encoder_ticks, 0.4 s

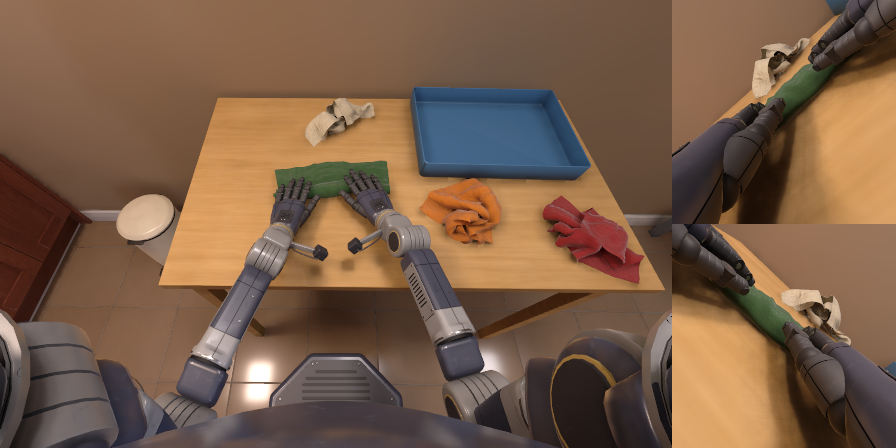R joints 12 4 -26 79 18 -24 -19, 539 -68 828, 35 13 -93, 86 34 38, 31, tips 56 104 74, 27 144 96, 5 156 99, -18 145 97, -40 123 85. L joints -53 -4 34 85 -18 -24 24, 514 95 828, 38 -5 -92, -91 14 -38, 30, tips 56 -104 74, 26 -143 97, 4 -153 102, -18 -145 97, -40 -124 84. Torso joints 677. Base. Head 0 60. Camera 99 0 1521, 50 0 -87, 0 -100 0
2181,2093,1757,2946,2250,1772,1834,31,56,104,74,27,144,96,5,156,99,-18,145,97,-40,123,85,1450,2004,2435,3017,1838,1772,2317,30,56,-104,74,26,-143,97,4,-153,102,-18,-145,97,-40,-124,84,677,0,0,2048,2048,2729

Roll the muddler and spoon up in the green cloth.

2180,2095,1756,2940,2251,1774,1833,31,56,104,74,27,143,98,4,157,98,-18,145,97,-40,122,85,1451,2006,2436,3012,1842,1773,2311,30,56,-104,74,26,-143,97,4,-153,102,-18,-145,97,-40,-122,85,677,0,0,2048,2048,2729
